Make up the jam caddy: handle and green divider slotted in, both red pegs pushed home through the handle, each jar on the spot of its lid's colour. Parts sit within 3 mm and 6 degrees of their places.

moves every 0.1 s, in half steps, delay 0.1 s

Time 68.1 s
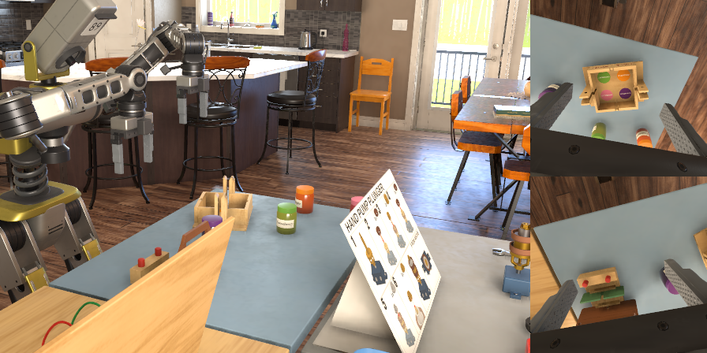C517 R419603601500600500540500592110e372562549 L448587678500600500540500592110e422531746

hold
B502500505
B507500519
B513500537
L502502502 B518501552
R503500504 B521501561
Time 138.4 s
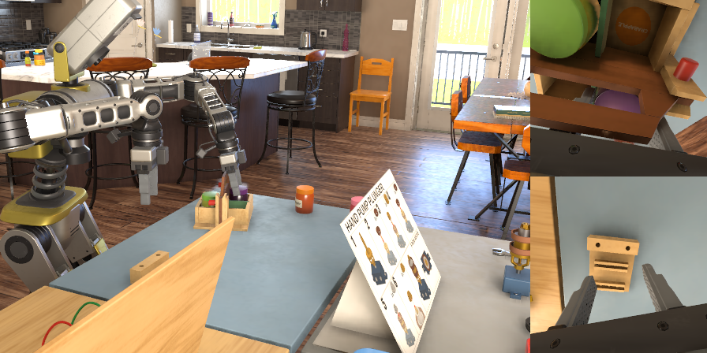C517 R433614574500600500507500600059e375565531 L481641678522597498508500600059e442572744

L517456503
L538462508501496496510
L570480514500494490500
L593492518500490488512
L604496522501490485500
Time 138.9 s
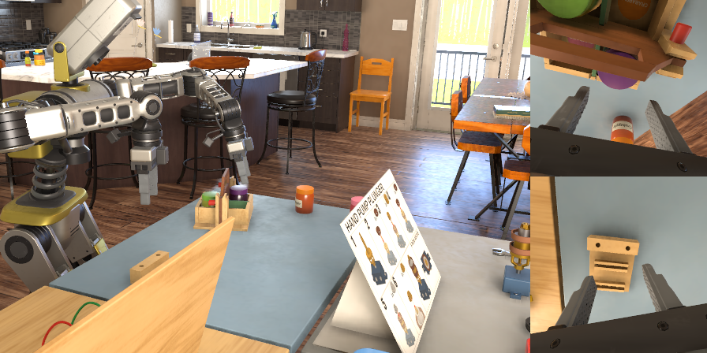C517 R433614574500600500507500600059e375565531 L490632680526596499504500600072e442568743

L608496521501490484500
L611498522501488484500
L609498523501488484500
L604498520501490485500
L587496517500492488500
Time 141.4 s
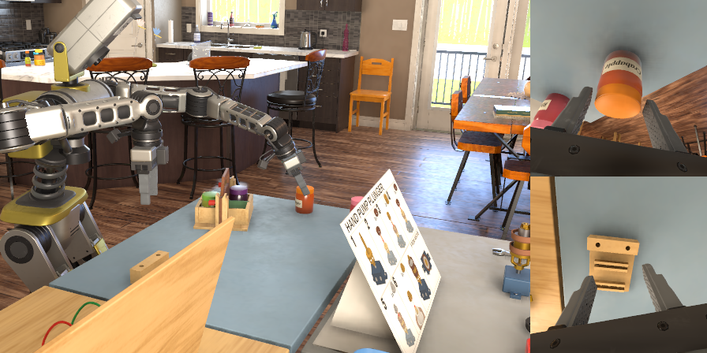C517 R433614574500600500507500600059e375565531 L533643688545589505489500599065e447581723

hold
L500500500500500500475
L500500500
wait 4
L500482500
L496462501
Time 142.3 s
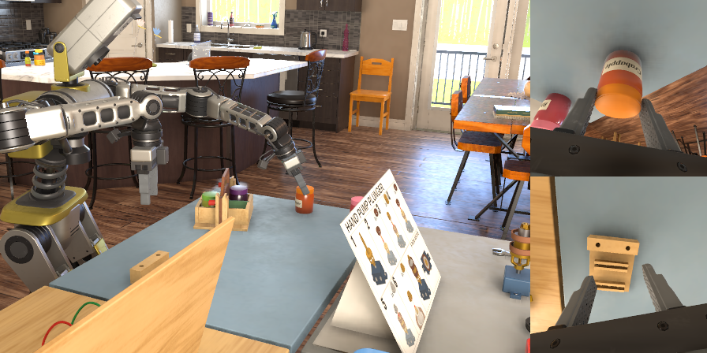C517 R433614574500600500507500600059e375565531 L533643688545589505489500599054e447581723

L479436496
L456420495500502500500
L433420491500504500500e484442562
L416430491500504500500e478444564
L408438488500504500500e474450561
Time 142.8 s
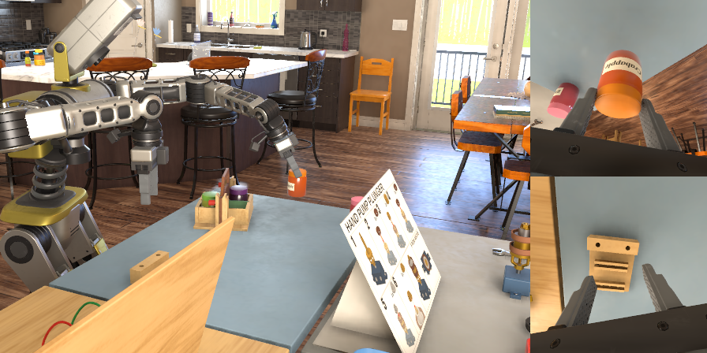C517 R433614574500600500507500600059e375565531 L524627687545589504491500600054e446570733

L406438489498504500500
L404436489498504502500
L404436489500506502500
L405436487500506500500
L405438487500504500500
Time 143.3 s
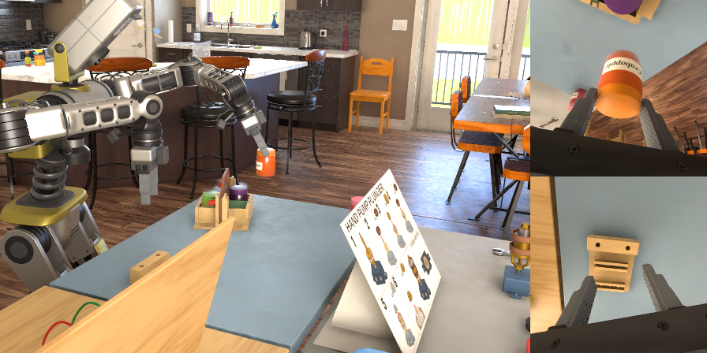C517 R433614574500600500507500600059e375565532 L499611685545589502495500600054e439559746

L406438489500504500500
L406438489500504500500
L406444489500506500500e478462511
L408458488500506502500e479466508
L422490489500506502500e489484506
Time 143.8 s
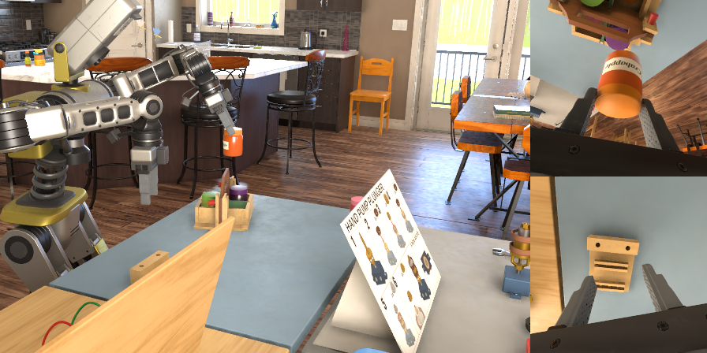C517 R433614574500600500507500600059e375565532 L474595682546589500500500600054e432550752

L443526491500504500500e499502504
L466566495500504500500e507520507
L483594497500506500500e515538503
L493604497498506502500e518546498
L498596498498504502500
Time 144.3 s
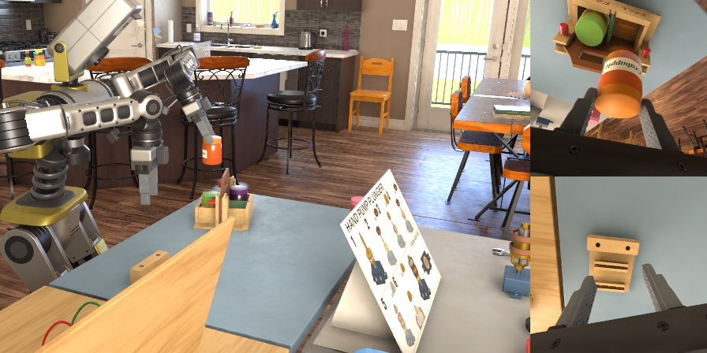C517 R433614574500600500507500600059e375565531 L461606680546589498505500600054e433552753

L498574500500504500500
L498548500
L498522498
hold
hold
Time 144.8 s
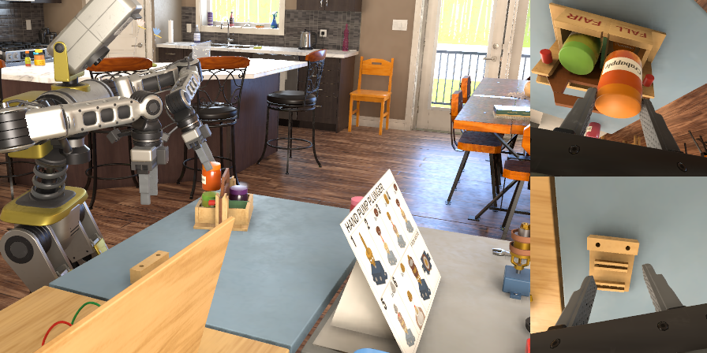C517 R433614574500600500507500600059e375565531 L460623680545589497507500600054e436560752

hold
L508508500
L515518501
L512528500
L508532498
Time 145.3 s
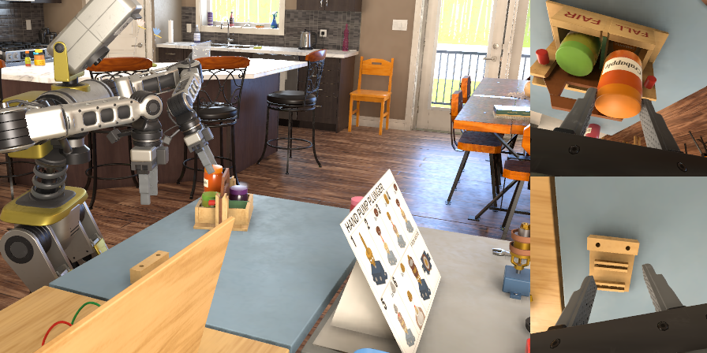C517 R433614574500600500507500600059e375565532 L462626680545589497507500600054e436562752

L504540499
L500546500
L498546500
L498540500
L500528500
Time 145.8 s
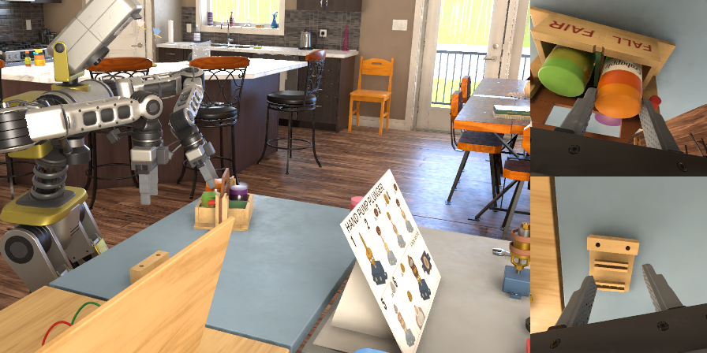C517 R433614574500600500507500600059e375565531 L463638679545589497507500600054e438568751

L500518500
L500508500
hold
hold
L500502500500500500510
L500502500500500500505
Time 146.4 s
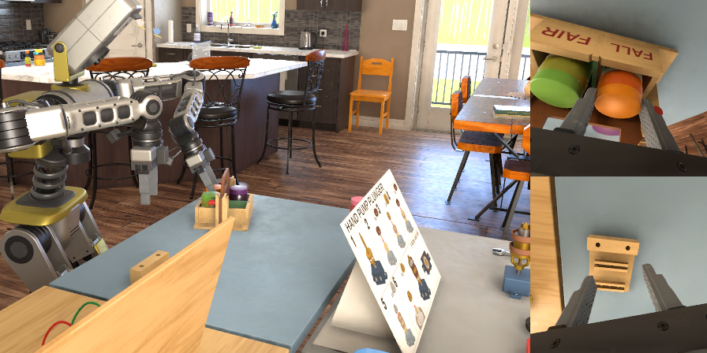C517 R433614574500600500507500600059e375565531 L463641679546589497507500600054e439571750

hold
hold
L500494500
L500480500
L497466496500500500496
L496456491e499470496
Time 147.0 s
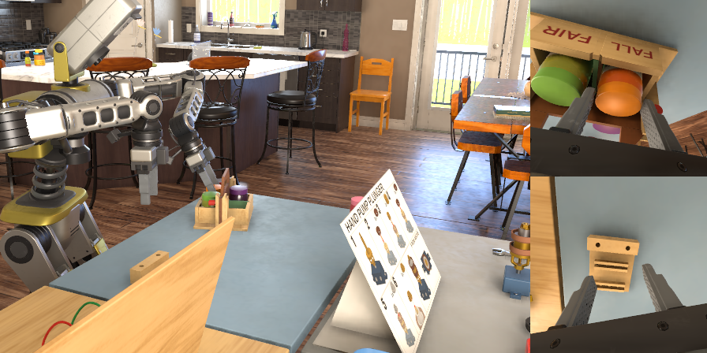C517 R433614574500600500507500600059e375565531 L463640679546589497507500600059e438570750

L491460475500500500470e507468476
L482476453e521482451
L476490431500500502474
L471496418
L470502414500500500500
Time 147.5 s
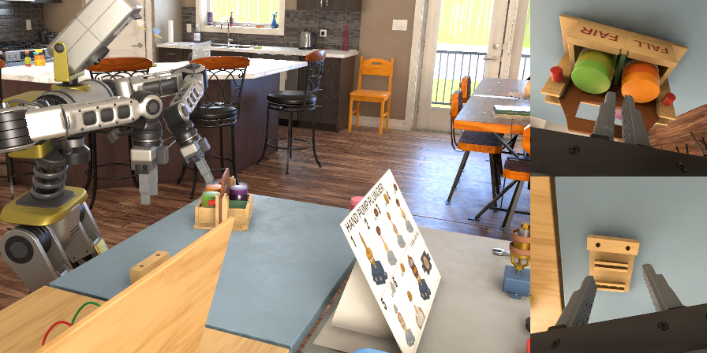C517 R433614574500600500507500600059e375565532 L460632670545589497507500600000e442564741

L473508418
L482520432
L496538452
L505546473
L508540488
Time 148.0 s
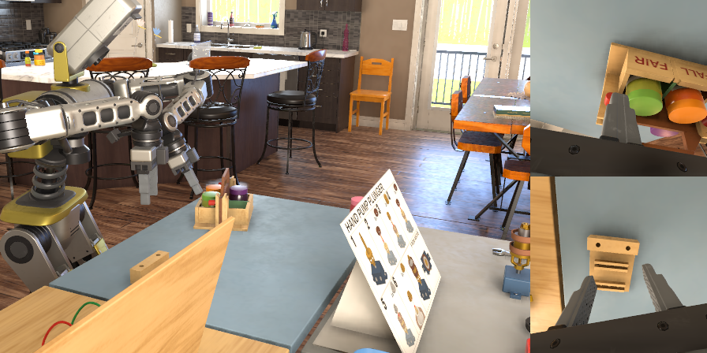C517 R433614574500600500507500600059e375565532 L454636651545589497507500600000e447568720

L508526498
hold
hold
hold
L508500498
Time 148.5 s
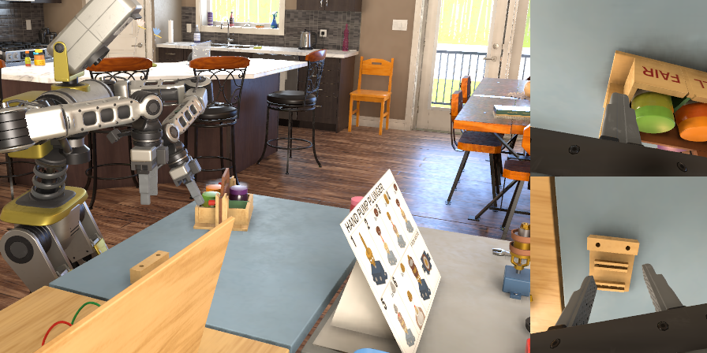C517 R433614574500600500507500600059e375565531 L456642649545589497507500600000e448572718

L514500499
L514500499
L512498500
L512498498
L510500498
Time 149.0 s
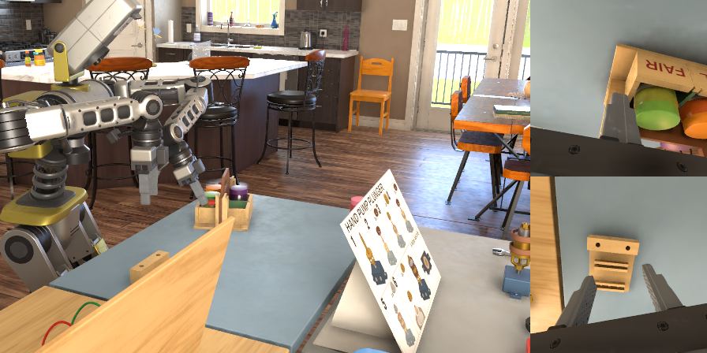C517 R433614574500600500507500600059e375565531 L459642649545589497507500600000e448571718

hold
hold
L492490502
L480474504500500500511
L465452507
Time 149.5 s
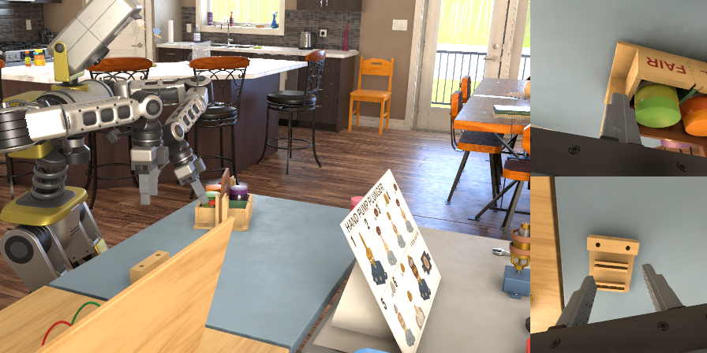C517 R433614574500600500507500600059e375565532 L458640649545589497507500600000e448571718

L460432514500500500540
L470418524500500500540
L487410535500500500529
L498410539
L501416536
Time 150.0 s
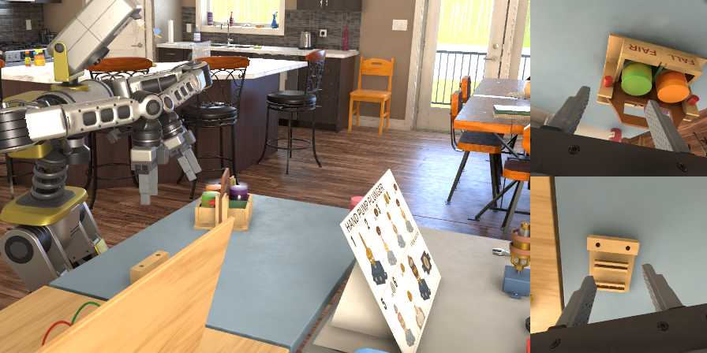C517 R433614574500600500507500600059e375565531 L451620655545589496507501600070e446560725

L501436526
L502460518
L502482508
L500494502
hold
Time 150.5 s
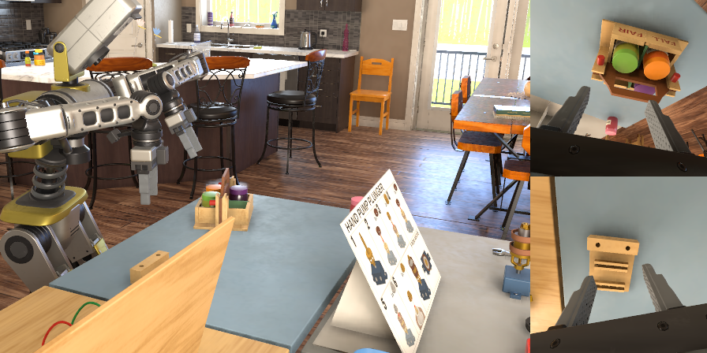C517 R433614574500600500507500600059e375565531 L452608660545589496508501600070e442553733

hold
B500500499
B503500492
B507500478
R502500498 B513500462
B518499448
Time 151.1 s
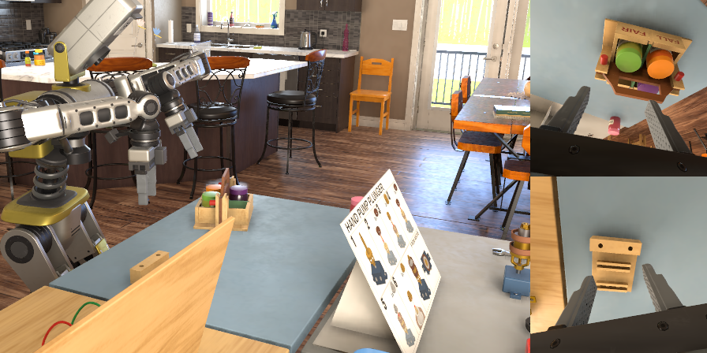C517 R432614572500600500510500600059e372565531 L453608658545589495510500599070e445553730

R500500498 L502500498 B521499438
B523498431
R498500498500502500500 L500500498 B524498429
L500500498500502500500 B523498431
B521499437
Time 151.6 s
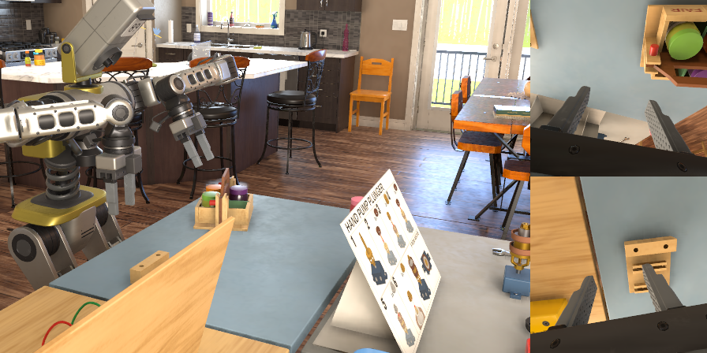C517 R420614553500600500533500594059e353565528 L460608632543589485533500594070e470553704

R500500502 L498500502 B518499446
B513500459
B508500474
B504500489
R502500502500498500500 L501500504500498500500
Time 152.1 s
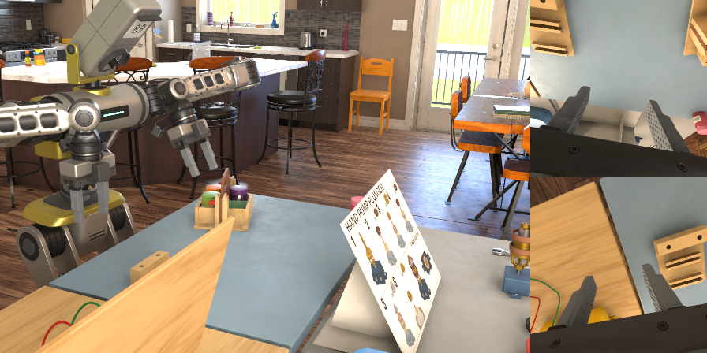C517 R408614542500600500550500587059e337565529 L462608612539589477550500587070e485553682

hold
hold
hold
hold
L516502507500498500500
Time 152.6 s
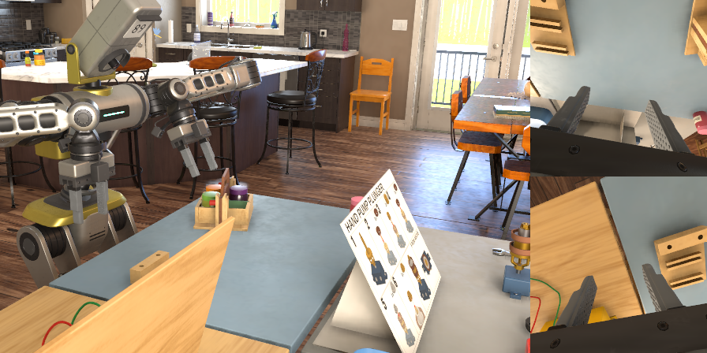C517 R408614542500600500549500587059e337565528 L462608612539589477550500587070e485553681

L534506516500494500503
L561510528500490500500
L583514538500488500506
L595516544500486500500
L599516545500484500503
